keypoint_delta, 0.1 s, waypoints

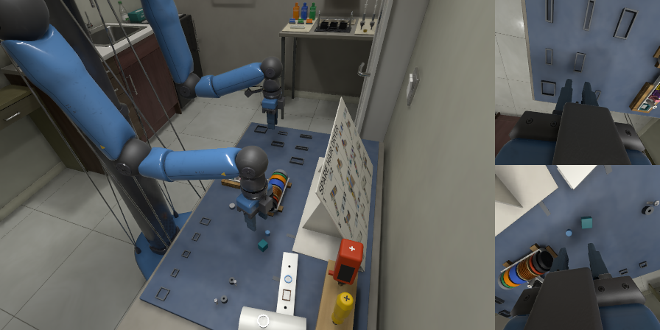R -22 641 465, 0 100 0, -66 0 -75, 40. L 51 613 899, 0 100 0, -36 0 -93, 22. Base. Camera 1566, -5 68 74, 100 8 0

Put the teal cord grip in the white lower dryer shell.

R508511465502501498501500498 L500500499500500502500500502 B501500500
